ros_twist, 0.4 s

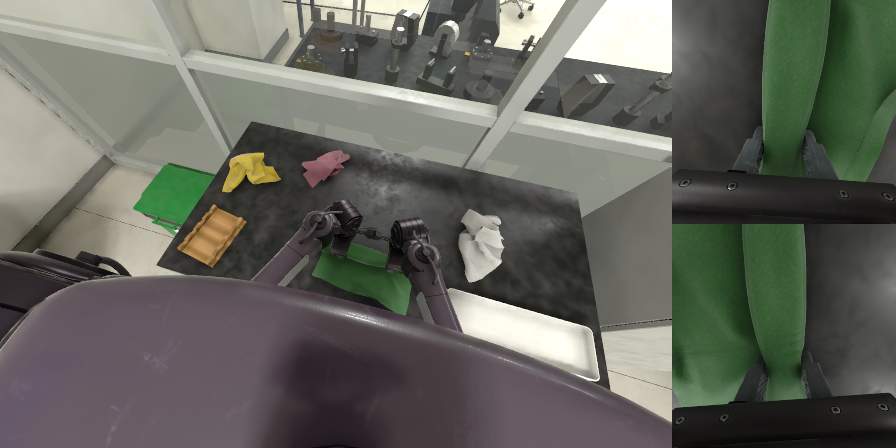R 410 -82 815, 0 0 -100, 100 -2 0, 35. L 416 74 816, 0 0 -100, -100 3 0, 39. Base. Head 15 62. Camera 117 17 1558, 45 12 -88, 26 -97 0

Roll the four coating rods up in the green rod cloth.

right_twist: {linear: {x: -0.002, y: 0.000, z: 0.060}, angular: {x: -0.01, y: -0.04, z: 0.00}}
right_gripper: {position: 0.029}
left_twist: {linear: {x: -0.003, y: 0.000, z: 0.057}, angular: {x: -0.02, y: -0.03, z: 0.01}}
left_gripper: {position: 0.033}
cmd_vel: {linear: {x: 0.000, y: 0.000}, angular: {z: 0.000}}
head: {pan: 0.00, tilt: 0.00}
